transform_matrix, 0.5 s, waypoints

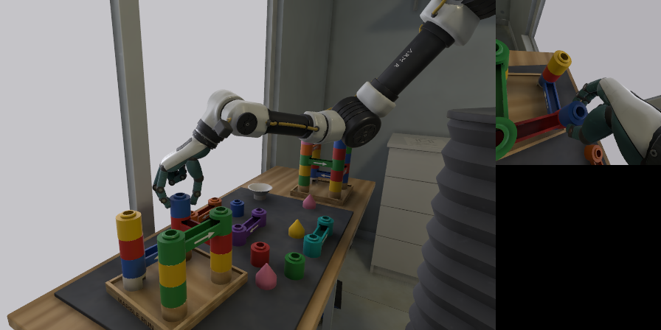R 499 -469 164, -1 0 -100, 94 -34 -1, 37, tips 15 21 124, 24 74 125, 6 72 125, -10 43 56, -22 42 51. Base. Camera 684 106 410, -51 -82 -27, -85 52 2
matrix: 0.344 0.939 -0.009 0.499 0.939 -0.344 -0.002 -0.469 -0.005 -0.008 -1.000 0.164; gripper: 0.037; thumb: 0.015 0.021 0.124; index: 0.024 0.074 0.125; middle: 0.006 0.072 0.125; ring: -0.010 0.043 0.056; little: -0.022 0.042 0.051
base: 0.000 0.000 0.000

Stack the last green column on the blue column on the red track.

matrix: 0.344 0.939 -0.010 0.499 0.939 -0.345 -0.002 -0.469 -0.005 -0.008 -1.000 0.164; gripper: 0.057; thumb: 0.015 0.011 0.124; index: 0.024 0.082 0.125; middle: 0.006 0.083 0.125; ring: -0.010 0.042 0.060; little: -0.022 0.041 0.055
